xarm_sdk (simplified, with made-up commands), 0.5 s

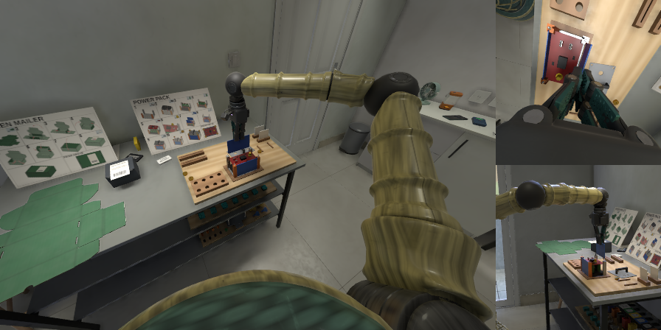R 788 -170 191, 0 0 -100, 98 22 0, 2. Camera 130 -24 619, 71 -21 -67, -28 -96 0
arm.set_servo_cartesian([788.1, -169.9, 190.6, 179.9, -0.1, 102.6])
arm.set_gripper_position(15)

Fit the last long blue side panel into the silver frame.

arm.set_servo_cartesian([788.0, -170.2, 179.7, 180.0, -0.1, 102.6])
arm.set_gripper_position(0)
